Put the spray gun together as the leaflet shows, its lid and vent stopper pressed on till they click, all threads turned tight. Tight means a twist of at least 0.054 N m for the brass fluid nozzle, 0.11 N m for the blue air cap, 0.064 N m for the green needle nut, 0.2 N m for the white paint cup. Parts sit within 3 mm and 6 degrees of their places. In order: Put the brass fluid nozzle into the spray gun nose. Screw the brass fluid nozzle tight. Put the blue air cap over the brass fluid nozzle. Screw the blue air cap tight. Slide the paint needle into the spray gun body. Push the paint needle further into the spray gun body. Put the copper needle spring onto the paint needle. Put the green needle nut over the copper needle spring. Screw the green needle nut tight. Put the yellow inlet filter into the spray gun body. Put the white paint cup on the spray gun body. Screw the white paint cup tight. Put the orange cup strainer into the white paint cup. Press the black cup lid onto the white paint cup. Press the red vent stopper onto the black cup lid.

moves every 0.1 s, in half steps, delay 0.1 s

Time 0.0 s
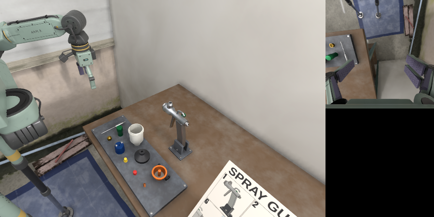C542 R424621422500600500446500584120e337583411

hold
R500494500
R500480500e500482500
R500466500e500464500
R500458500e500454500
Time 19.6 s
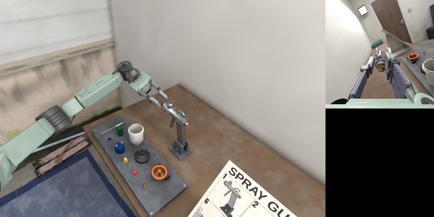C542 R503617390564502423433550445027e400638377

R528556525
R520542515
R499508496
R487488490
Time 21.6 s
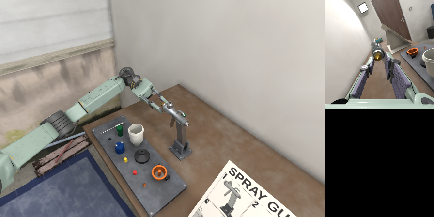C542 R504624391565503424433548444027e402643375

R498458500e503476509
R514508512
R521544518
R529558523
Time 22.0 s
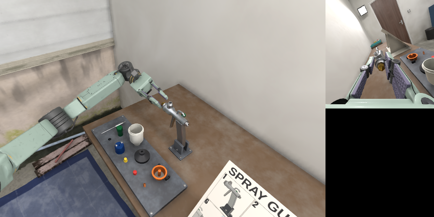C542 R503618390563502423432549446027e402640376

R520542515
R496506497
R487488490
R489488492
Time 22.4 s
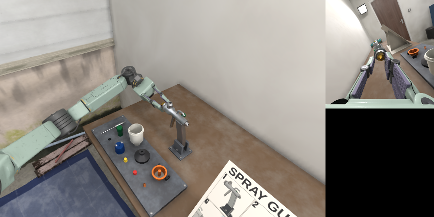C542 R505623392564502423433549445026e405641375

hold
R500500500
hold
R497486495
R491460490
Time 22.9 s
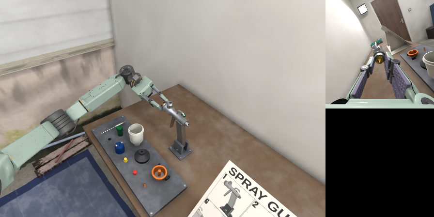C542 R504622391564502423433550445026e403642375

R495464493498500498500
R507502505e508492503
R520536515498500498500
R527552523
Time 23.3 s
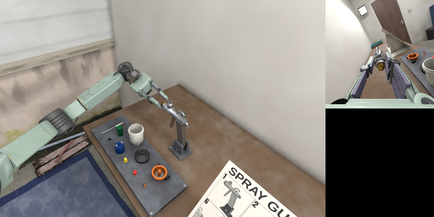C542 R503618390564501423433550445027e403641376

R518546515
R500530500
R487510490
R477474482
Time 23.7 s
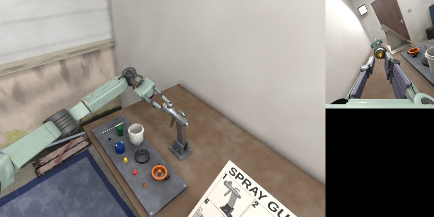C542 R506626392564501423433549445026e406642375

R482452485
R488440488
R498462500
R514508512e515484505
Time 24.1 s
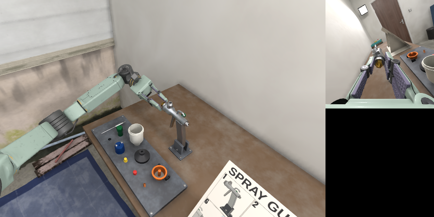C542 R503618390565501424433550444026e401642375

R521542518
R529558523
R518540513
R498504498
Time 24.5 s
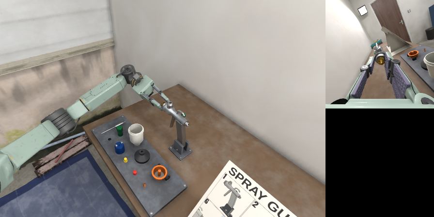C542 R506623392563501423433550445027e406641376

R487486490
R489488492
hold
hold
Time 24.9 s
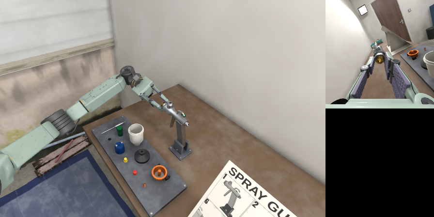C542 R505623391564501423433550445026e404642375

hold
R493472493
R489454490500502502500
R498478498
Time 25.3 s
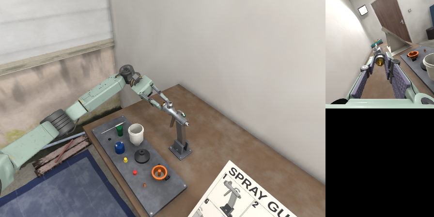C542 R504619390564501423433550445026e403642375

R513520510500500500500
R523548520
R527556523e525498498
R509540508
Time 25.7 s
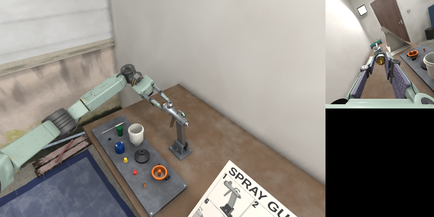C542 R506623392563501422432549445026e405641376

R493524495
R480490485
R479462482
R484444485
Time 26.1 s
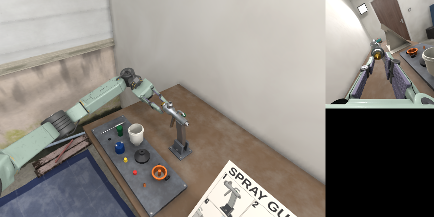C542 R505625391565502424433549444027e403643375

R491444490
R507482507
R520528515
R525552520
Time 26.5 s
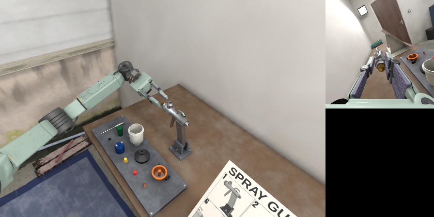C542 R503617390563501423432550446027e402641376

R525554520
R507522505
R491498492e475504502
R487486490e475502502
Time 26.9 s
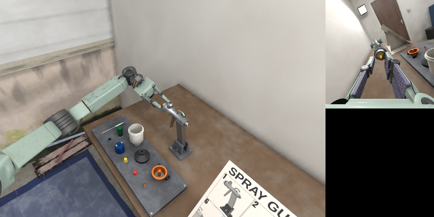C542 R506624392564501423432549445026e407641375

R493492495
hold
hold
R495472495
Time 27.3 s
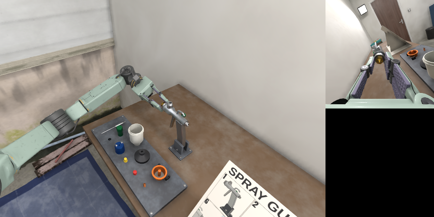C542 R504623391564502423433549445026e403642375

R491454492
R498478500
R512520512
R523544520
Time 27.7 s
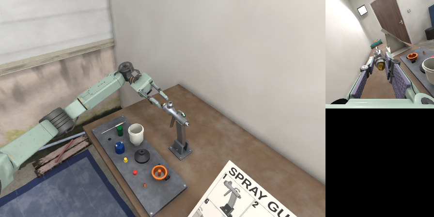C542 R504618390563502423432549446027e403640376

R525552520
R509538508
R493522495
R480490485e465512500
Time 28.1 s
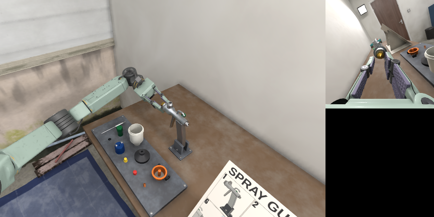C542 R506626392563501423432549445026e407642375

R479462482e465498504
R486446488
R489440490
R505482507
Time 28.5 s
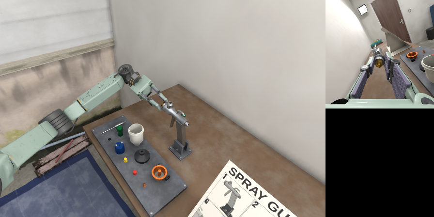C542 R503619390564502423433549445026e401642376

R520528515
R525552520
R527554521
R509524508
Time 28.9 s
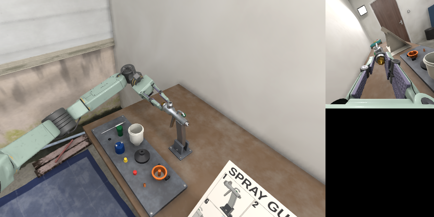C542 R505623392563501422432549445026e405640376

R493498493
R487484490
hold
R498500500
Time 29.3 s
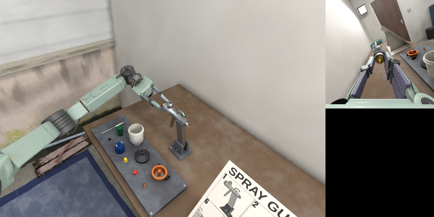C542 R505622391564502423433549445026e404642375

hold
R498496500
R493472495e487490504
R489456490e483484507
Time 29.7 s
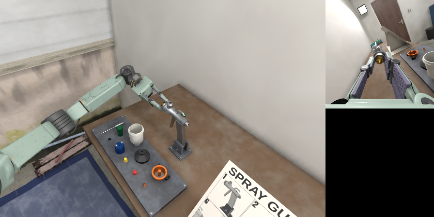C542 R504622391564502423433549445026e404642375

R498480498
R514522510500500498500
R523550520
R525554520
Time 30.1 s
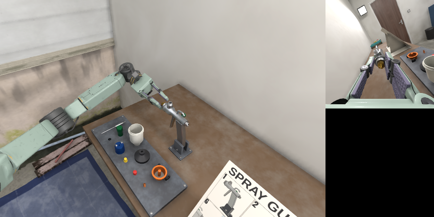C542 R504620391563502423433550446027e403640376

R509538508
R491518492
R478486484
R477462482
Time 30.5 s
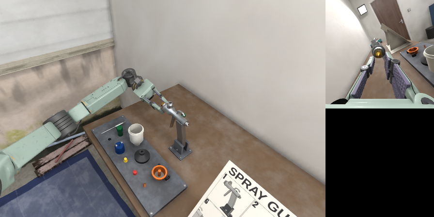C542 R505626392564501423433550445026e405643375

R484446487500500500500e478486509
R491442490
R505482505
R520528515
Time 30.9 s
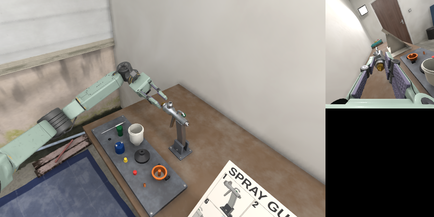C542 R503616390565502424433550445026e401641376

R525552520
R523550518
R507524505
R491496492
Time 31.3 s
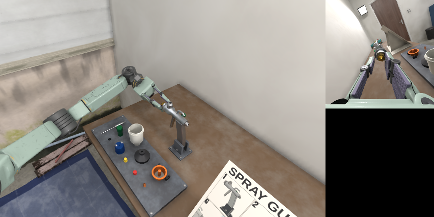C542 R506625393564501423433550445026e406641375

R486484490
R493490495
hold
hold
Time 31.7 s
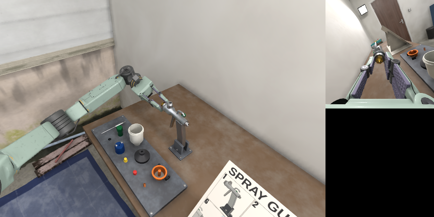C542 R504623391564501423433550445026e404643375

R493472493
R490452488e485484508
R498476498
R514522510
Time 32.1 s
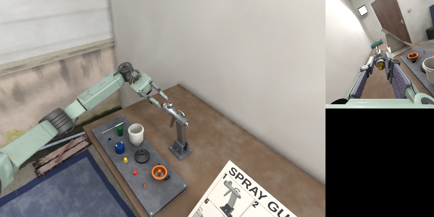C542 R503617390564502423433550445027e402641376

R525550520
R527556523
R511542510
R493524495
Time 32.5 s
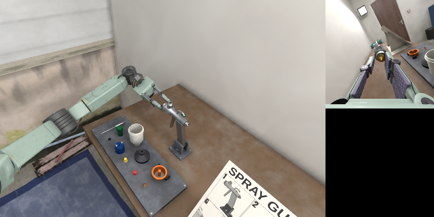C542 R506624393563501423433550445026e406641375

R480490485
R479462482
R486446488e480482509
R491444490
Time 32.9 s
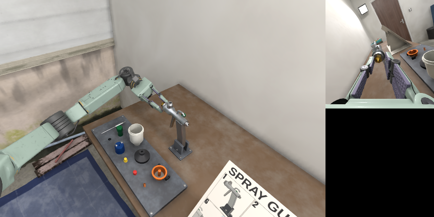C542 R504622390565501424433549444026e403644375

R505484507
R520528515
R525550520
R525554520
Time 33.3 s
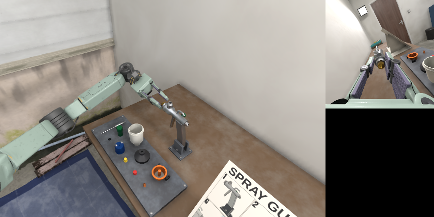C542 R504620391563501423433550445027e403640376

R509524508
R491496492
R486484488
hold
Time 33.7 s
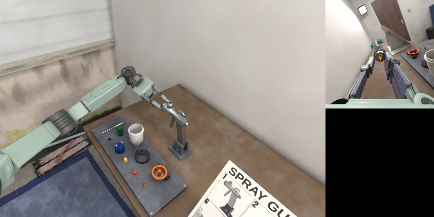C542 R505623391564501423433550445026e405642375

hold
hold
hold
R493470495
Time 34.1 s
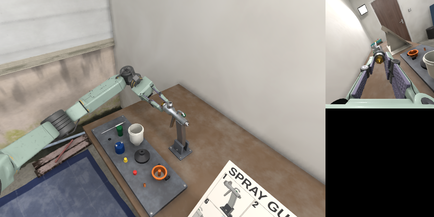C542 R505623391564501423433550445026e404642375

R489450492
R498476500
R512520512500500500500e514492502
R523546520e524494500
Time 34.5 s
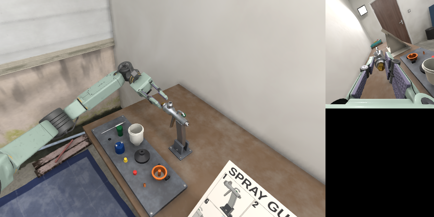C542 R503618390564502423432550445027e403641376

R525552520
R511540508
R493522495
R480488485
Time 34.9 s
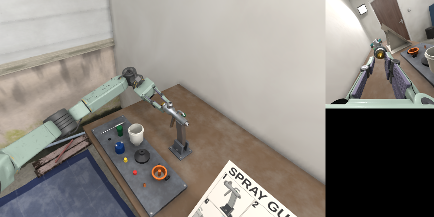C542 R506626392564502423432549445026e406641375

R479462482
R484446487
R491442492
R507482507
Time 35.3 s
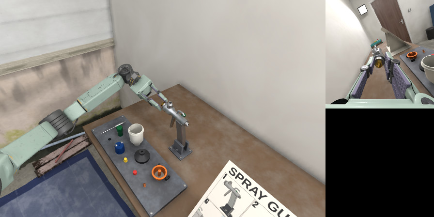C542 R503618390564502423433550445026e402642375

R520528515
R525552520e527500498
R527554521500498500500e525498498
R509526508e502502500
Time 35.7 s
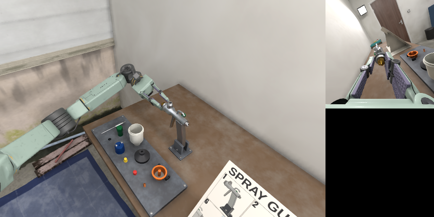C542 R505622392563501423432549445026e405641376

R491496492
R487486490
hold
hold
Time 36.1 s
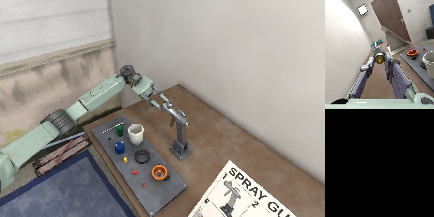C542 R504622391564502423433550445026e404641376

hold
hold
R493474493
R489456490
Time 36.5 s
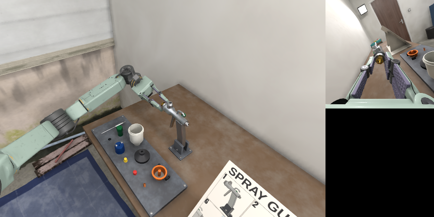C542 R504622391564502423433550445026e403642376

R498478498
R512522512
R523548520
R525556520
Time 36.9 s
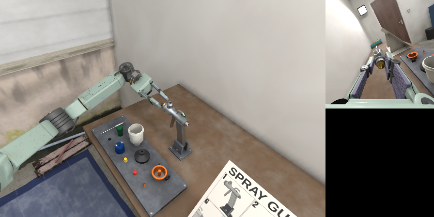C542 R504620391563502423432550446026e403640376

R509538506
R493522493
R480488485e468512499
R479462482e469498505
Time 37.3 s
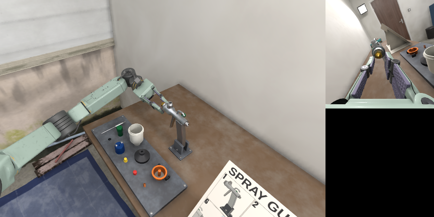C542 R505626391564502423433549445026e405643375

R484444487e483484507
R489442490e499480508
R505482505e513486504
R520530515e524496500
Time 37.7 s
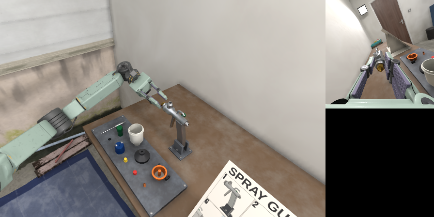C542 R503616390564502423433550445026e401641376

R523550520e529500497
R525552520
R507522505
R489492490
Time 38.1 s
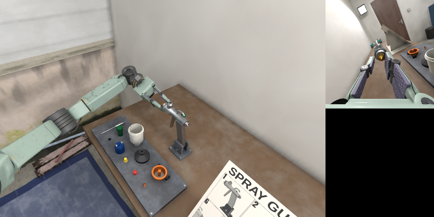C542 R506625393563502423432549445026e406640376

R486484490
R493492495
hold
hold
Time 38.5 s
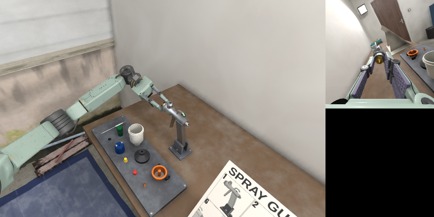C542 R504623391564502423433550445026e403642375

R500498500488500514500
R500498500475500528500
R500500500470500538500
R500502500474500534483e493486507
